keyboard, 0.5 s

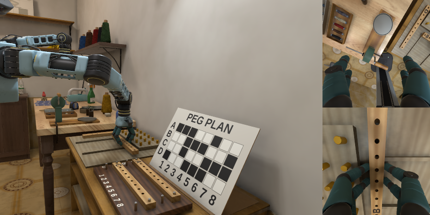R -176 348 1085, 0 100 0, -86 0 -51, 25, tips 19 -19 131, 19 22 131, -19 22 131, -19 -20 131. L -572 43 1338, 0 100 0, 84 0 -55, 112, tips 19 66 131, 19 -66 131, -19 -66 131, -19 66 131. Base. Camera 383, 1 15 99, 100 -4 0

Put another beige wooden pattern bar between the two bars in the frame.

R> r16 x16 thumb 0 9 -5 index 0 -15 -10 middle 0 -15 -10 ring 0 15 -10
